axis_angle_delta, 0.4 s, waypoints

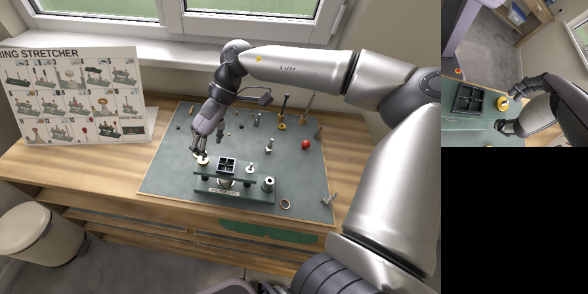R 423 -113 963, 0 -1 -100, -44 90 -1, 41, tips 12 13 105, 20 66 105, 5 67 105, -8 34 55. Base. Head -20 51. Camera 122 -28 1349, 59 -21 -78, -34 -94 0

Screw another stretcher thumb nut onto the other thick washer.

position: 2.0 -4.6 0.4; rotation: 0.01 0.01 1.00 33.9; gripper: 4.1; thumb: 0.1 0.0 0.0; index: 0.0 0.0 0.0; middle: 0.0 -0.1 0.0; ring: 0.0 0.0 0.0
base: 0.0 0.0 0.0
